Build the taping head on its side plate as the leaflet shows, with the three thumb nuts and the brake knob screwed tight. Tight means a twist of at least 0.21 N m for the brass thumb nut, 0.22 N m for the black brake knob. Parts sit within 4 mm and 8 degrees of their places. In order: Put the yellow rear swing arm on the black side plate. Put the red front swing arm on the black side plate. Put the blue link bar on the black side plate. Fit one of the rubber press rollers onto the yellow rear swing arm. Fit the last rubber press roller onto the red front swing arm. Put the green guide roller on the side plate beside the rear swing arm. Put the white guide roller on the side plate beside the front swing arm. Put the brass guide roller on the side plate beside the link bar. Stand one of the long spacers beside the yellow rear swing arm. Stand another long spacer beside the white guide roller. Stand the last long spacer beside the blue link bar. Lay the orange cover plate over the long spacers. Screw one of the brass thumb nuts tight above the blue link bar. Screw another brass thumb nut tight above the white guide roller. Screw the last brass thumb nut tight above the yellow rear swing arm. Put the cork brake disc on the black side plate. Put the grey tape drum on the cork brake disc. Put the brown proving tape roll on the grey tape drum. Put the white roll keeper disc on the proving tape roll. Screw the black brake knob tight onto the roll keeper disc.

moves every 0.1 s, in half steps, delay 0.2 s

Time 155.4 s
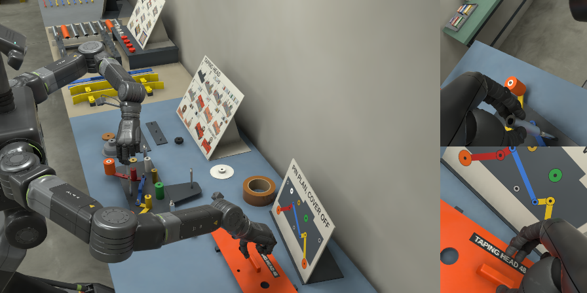C534 R527748479500600500592500538039t515520624i524573625m506573625r490540566l479539560e443677427 L423720555500600500505500600006t515464624i524444625m506443625r490463559l478460552e383667642

hold
L496500502
L497500504
hold
L496498502
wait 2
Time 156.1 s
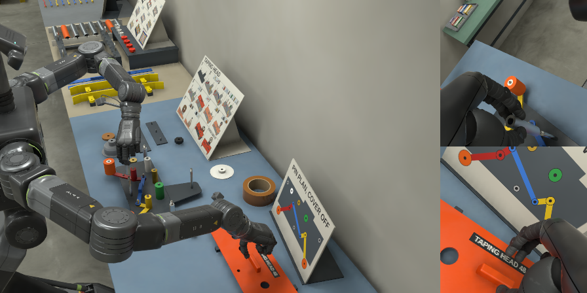C534 R527748479500600500592500538039t515520624i524573625m506573625r490540566l479539560e443677427 L423721555500600500505500600006t515464624i524444625m506443625r490463559l478460552e383667642

L496500502
L497504504497500499500
L496508505494500497500
L496510505494500497500
L496510502
L498510501497502499500
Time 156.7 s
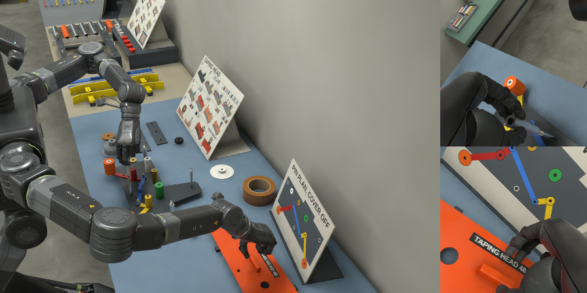C534 R527748479500600500592500538039t515520624i524573625m506573625r490540566l479539560e443677427 L423722555501600498505502600006t515464624i524444625m506443625r490463559l478460552e382669643

L498510501
L498508501
L496506502
L496506502
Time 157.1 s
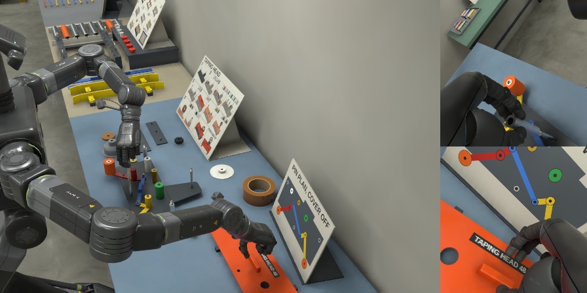C534 R527748479500600500592500538039t515520624i524573625m506573625r490540566l479539560e443677427 L423724555501600496506504600006t515464624i524444625m506443625r490463559l478460552e381671644

L496506502
L498506501
L498504501
hold
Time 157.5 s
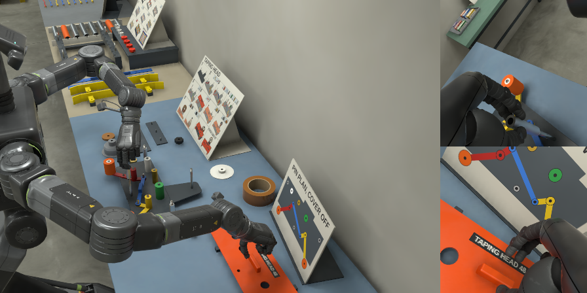C534 R527748479500600500592500538039t515520624i524573625m506573625r490540566l479539560e443677427 L423726555502600496506504600006t515464624i524444625m506443625r490463559l478460552e381672644

hold
hold
L496524500
L496550500e504520498
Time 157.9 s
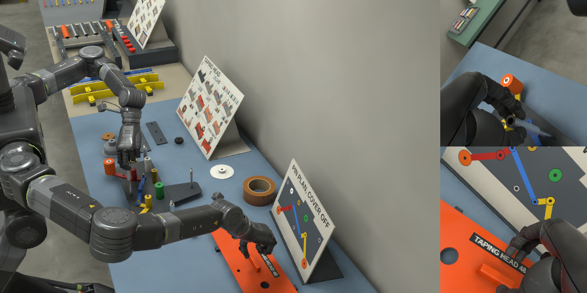C534 R527748479500600500592500538039t515520624i524573625m506573625r490540566l479539560e443677427 L423727555502600496506504600006t515464624i524444625m506443625r490463559l478460552e382672644

L496574502e506534495
L498578501e506536495
L498564501
L498540501
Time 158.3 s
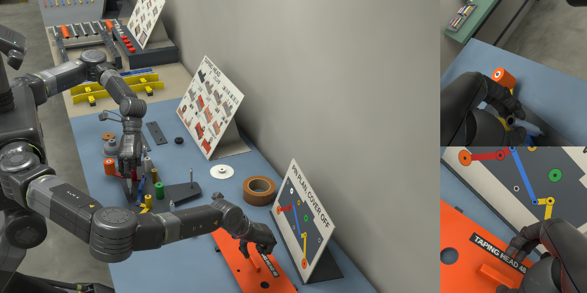C534 R527748479500600500592500538039t515520624i524573625m506573625r490540566l479539560e443677427 L423737555501600496506504600006t515464624i524444625m506443625r490463559l478460552e382676643

L496520502
L496512502
hold
hold
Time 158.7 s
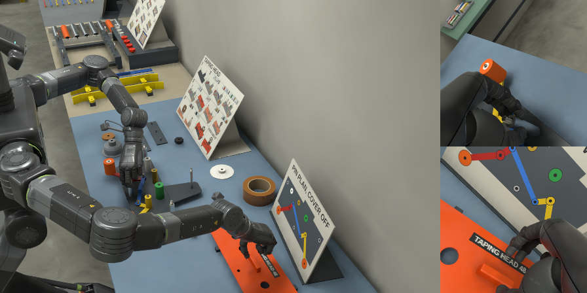C534 R527748479500600500592500538039t515520624i524573625m506573625r490540566l479539560e443677427 L423745555501600496506504600006t515464624i524444625m506443625r490463559l478460552e383681643

hold
R496516500t500504500i500495500m500495500 Lt500493498i499503499m500504499
R494534501 L498498501t501500500i500501500m500501500
R496544500t500504500i500495500m500495500 Lt500501500i500499500m500499500
R498536501t499503500i500495500m500495500 L498494501t500501500i500498500m500498500
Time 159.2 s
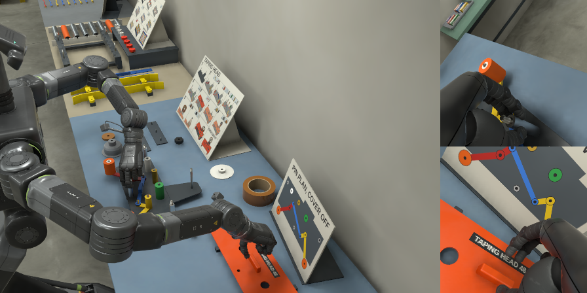C534 R527748479500600500592500538038t515520624i524573625m506573625r490540566l479539560e443678427 L423746555502600496506504600006t515464624i524444625m506443625r490463559l478460552e383682643

R498526501t499503500i500495500m500495500 L496478502t500502500i500498500m500498500
R496518502t500503500i500495500m500495500 L496456502t500502500i500497500m500497500
Rt500504500i500495500m500495500 L498440501t500509500i500491500m500490499r500499503l500500502
Rt500504500i500495500m500495500 L497432499t500514500i500486500m500486499l500501505e499460503
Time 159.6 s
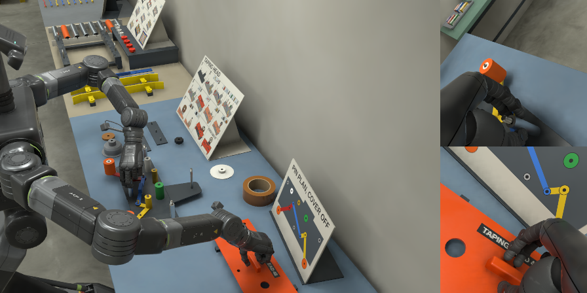C534 R527757479500600500592500538025t515525624i524565625m506565625r490540566l479539560e444681428 L423744555501600496506504600011t516467624i524441625m506440626r490463559l478460552e382681643

Rt500504500i500495500m500495500 L497436499t499518500i500482500m500483500r500497505
Rt500504500i499494500m500497500 L496444502t499514500i500485500m500486500l500500502
Rt500504500i499500499m500500499 L496466502t500508500l501500502
R496498500t500504500i499501499 Lr500499501
